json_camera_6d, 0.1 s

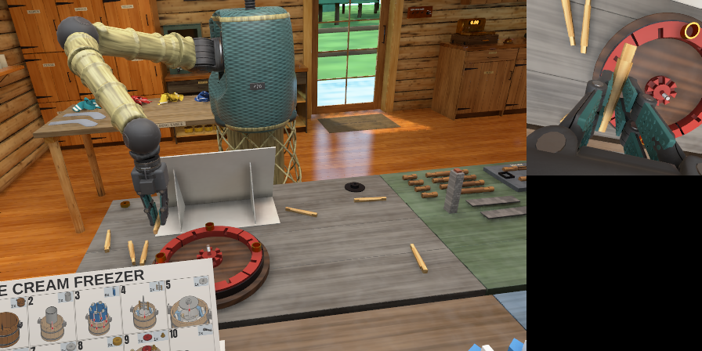R -284 107 1011, 4 88 47, 100 -6 3, 15. Base. Camera 696, -5 -90 -43
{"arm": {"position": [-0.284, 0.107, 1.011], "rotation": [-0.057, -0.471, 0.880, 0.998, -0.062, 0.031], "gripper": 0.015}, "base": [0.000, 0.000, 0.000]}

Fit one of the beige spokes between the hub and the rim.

{"arm": {"position": [-0.231, 0.129, 0.974], "rotation": [0.108, -0.473, 0.875, 0.993, 0.002, -0.122], "gripper": 0.010}, "base": [0.000, 0.000, 0.000]}
